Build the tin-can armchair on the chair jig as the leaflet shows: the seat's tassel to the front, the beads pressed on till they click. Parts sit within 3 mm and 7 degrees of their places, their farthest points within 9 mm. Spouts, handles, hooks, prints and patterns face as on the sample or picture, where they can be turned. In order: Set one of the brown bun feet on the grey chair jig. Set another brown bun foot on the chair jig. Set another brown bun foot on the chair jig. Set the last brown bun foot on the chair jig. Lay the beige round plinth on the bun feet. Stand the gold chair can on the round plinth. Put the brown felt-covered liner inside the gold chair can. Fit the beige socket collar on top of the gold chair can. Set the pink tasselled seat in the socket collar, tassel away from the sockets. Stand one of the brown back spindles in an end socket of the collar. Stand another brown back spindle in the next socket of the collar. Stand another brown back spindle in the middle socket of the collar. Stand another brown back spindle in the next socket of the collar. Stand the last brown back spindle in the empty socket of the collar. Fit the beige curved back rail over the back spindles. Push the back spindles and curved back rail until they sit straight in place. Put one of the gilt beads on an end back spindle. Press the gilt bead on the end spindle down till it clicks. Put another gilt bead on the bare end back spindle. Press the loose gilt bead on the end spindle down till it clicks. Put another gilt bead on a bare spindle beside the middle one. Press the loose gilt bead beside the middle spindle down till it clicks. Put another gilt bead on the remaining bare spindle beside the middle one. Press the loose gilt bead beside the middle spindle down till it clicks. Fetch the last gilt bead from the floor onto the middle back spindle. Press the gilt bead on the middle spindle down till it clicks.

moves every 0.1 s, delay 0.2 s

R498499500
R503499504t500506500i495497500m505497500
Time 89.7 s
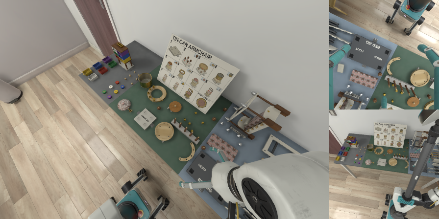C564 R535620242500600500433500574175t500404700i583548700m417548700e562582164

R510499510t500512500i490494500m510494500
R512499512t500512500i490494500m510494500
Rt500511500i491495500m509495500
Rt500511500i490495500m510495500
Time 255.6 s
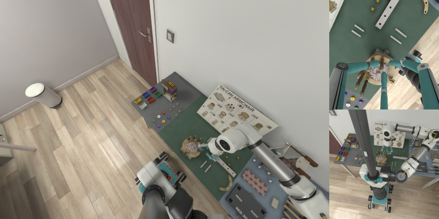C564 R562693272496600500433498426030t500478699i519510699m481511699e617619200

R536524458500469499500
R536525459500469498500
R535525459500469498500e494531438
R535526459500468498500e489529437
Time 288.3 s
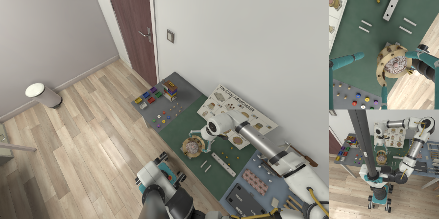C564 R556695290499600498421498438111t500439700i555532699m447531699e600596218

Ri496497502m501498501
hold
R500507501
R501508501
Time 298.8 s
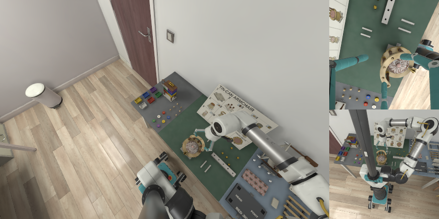C564 R560691290499600501415500447084t500451700i543525700m459524700e599594212

Rm491505501
hold
Rt500499500
R499501500
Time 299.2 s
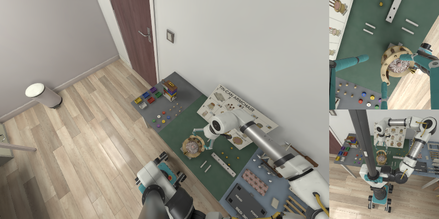C564 R559691292499600501420500441086t500451699i543525700m457525700e600595215

R497506499
R496511498499500499500
R496511498e499500504
R497509499
R498506499
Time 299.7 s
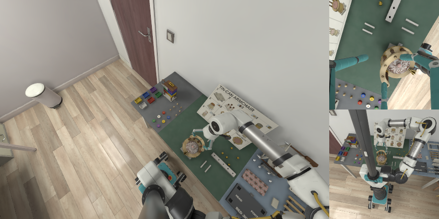C564 R558693291499600500420500441086t500450699i543525700m457525700e600596215

R499505500
R499505500
R500506501
R501508501
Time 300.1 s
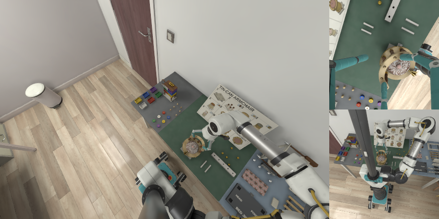C564 R558695291500600500420500441086t500450699i543525699m457525699e599596217

R501509501
R501510501500499499500
R501510500i501500501
hold
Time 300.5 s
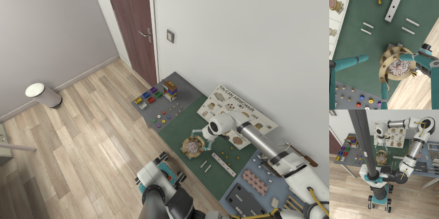C564 R559696291499600500420499441087t500450699i543525699m457525699e600596217

hold
R500505499m499501502
R500501499
R499496499
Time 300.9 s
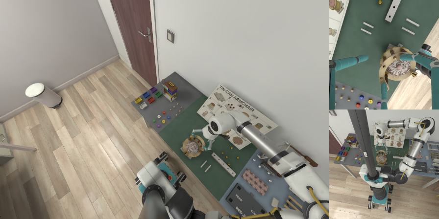C564 R559697292499600499420499440087t500450699i543525698m457525698e601597218

R499492499
R498487499i502500501
R498484499i499500500m501499500
R498488500m501499499
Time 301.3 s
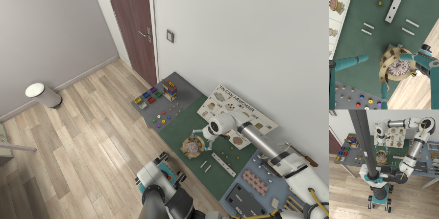C564 R559695291500600499420499440088t500450699i544525700m456526700e600596217

R498494500i499500499
hold
hold
R501493499t500503500i498498500m502499500
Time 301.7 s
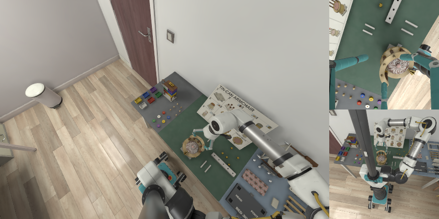C564 R559692291500600500420500440087t500450699i543525700m457525699e599595215

R506488498t500508500i493496500m507496500
R520490493t500512500i490494500m510494500
R535499488t500512500i490494500m510494500
R546512484t500512500i490494500m510494500e520517469
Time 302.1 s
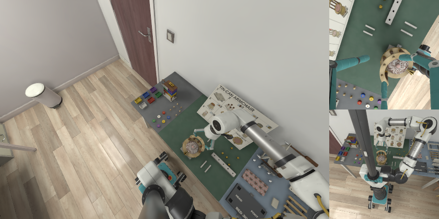C564 R560689290500600500420500440077t500456699i539523699m461523699e599595214

R550522483t500512500i490494500m510494500e521521470
R549528483t500512500i490494500m510494500e521523472
R548531483t500511500i490494500m510494500e520525474
R547533484t500505500i496498500m504498500e522531475
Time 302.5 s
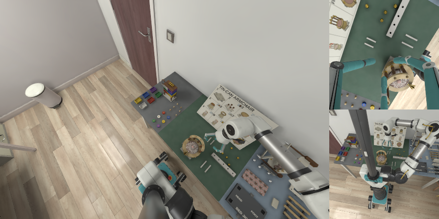C564 R576694285500600500420500440047t500472699i527515699m474515699e605599205

R546535484t500504500i496498500m504498500e523537476
R543536486t500503499i496498499m504498499e522539478
R539539486t500512496i484491495m516491495e521543479
R534542488t500501500i499500500m501500500e517539484
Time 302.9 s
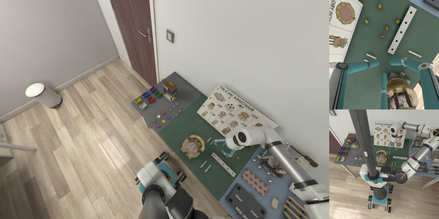C564 R593706279499600500420500440030t500480699i519511699m481511699e612610196

R529545490t500507498i491495497m509495497
R521545493t500493503i507504503m493504503
R514542495e509527497
R507533497e508525497
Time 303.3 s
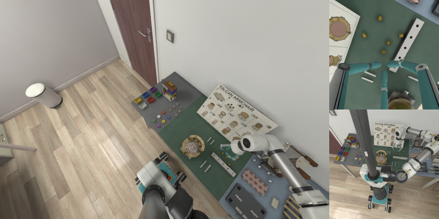C564 R605721275500600500420499440012t500487697i511506697m490506697e618623191

R503522499e506522499
R500511500
hold
hold
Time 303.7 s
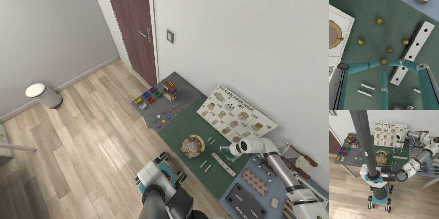C564 R608733274500600500420500440025t500481700i516510699m484510700e620631191

hold
R498504500
R499510500
R499516499
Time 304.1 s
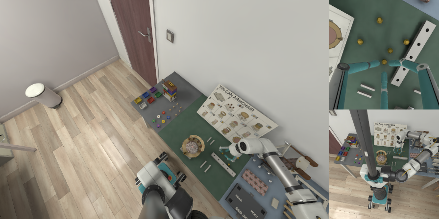C564 R608733274500600500420500440025t500481700i516510699m484510700e621632191

R499518500
R499516500
R499512500
hold
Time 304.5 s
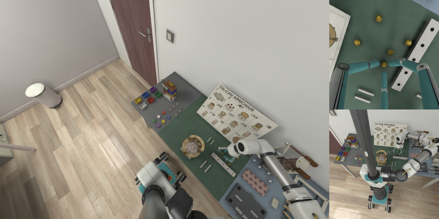C564 R608739274500600500420500440025t500481700i516510699m484510700e621634192

R498502500
hold
Rt500504500i498499500m502498500
Rt500506500i496497500m504497500
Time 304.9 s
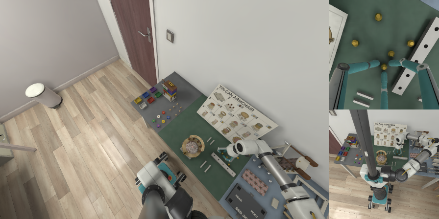C564 R608741274500600500420500440025t500481700i516510699m484510700e621636192

Rt500506500m504497500
Rt500506500i496497500m505498500
Ri496498500m504498500
Rt500506498i494497498m506497498
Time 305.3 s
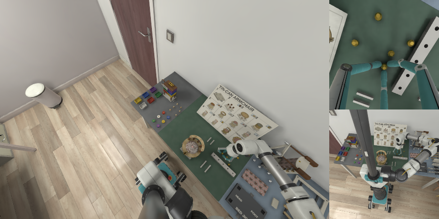C564 R608741274500600500420500440015t500487700i513507699m487507700e622636193

Rt500510495i487493494m513492494
Rt500513494i483490492m517490492
Ri483490493m517490492
Rt500513495i483490492m518490492
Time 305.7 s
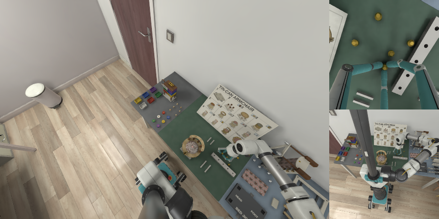C564 R608741274500600500420500440010t500490699i511506699m489506699e622636193

Ri482490492
hold
hold
R499491500
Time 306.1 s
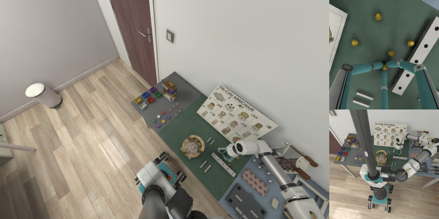C564 R608741274500600500420500440009t500490698i511506699m490506699e622636193

R498481500
R495466500500498500500
R491454500500496500500e495481491
R483448500500494500500e494477491
R474446500500494500500
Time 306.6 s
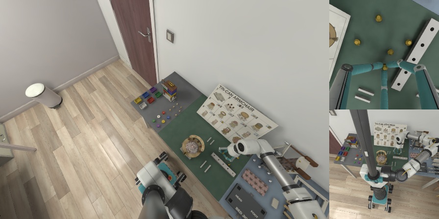C564 R608736274500600500420500439009t500490698i511506699m490506699e621634191

R465448501500493500500
R459451501500493500500
R453455501499493500500
R449458500499493500500e491476509
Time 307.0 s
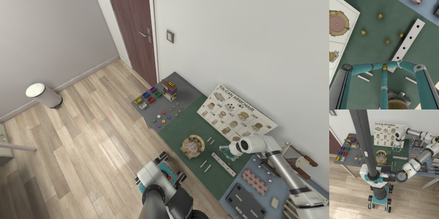C564 R599716275500600500426501433009t500490698i511506699m490506699e618624190

R447461500499493500500e490475511
R446462500500493500500e489476512
R446464500500493501500e488477514
R447466500500494501500
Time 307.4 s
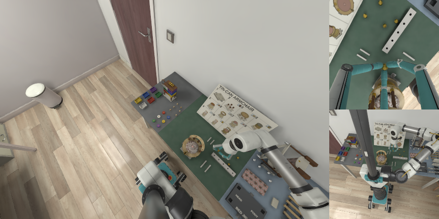C564 R584703275501600500431501428009t500490698i511506699m490506699e616617193

R450472500499494500500
R454480500499495500500t500512496m518489491
R468494500500496500500
R483504500500498501500
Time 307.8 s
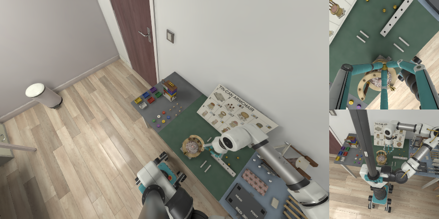C564 R566692275501600500437500422009t500490698i511506699m490506699e611608200

R495507499
R499504500
hold
hold
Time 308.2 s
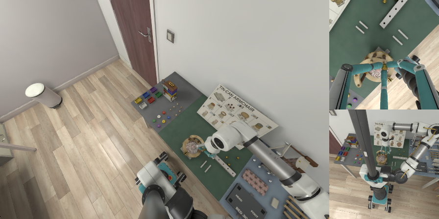C564 R558691274500600500440500420009t500490698i511506699m490506698e610606204

hold
R499501500502500500500
R499503500503500500500
R498504500
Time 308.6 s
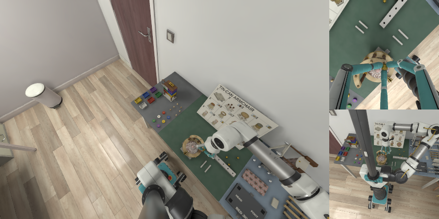C564 R558692274500600500440500420009t500490698i511506699m490506698e610606204

R498504500
R498503501
R499502501
R499502500
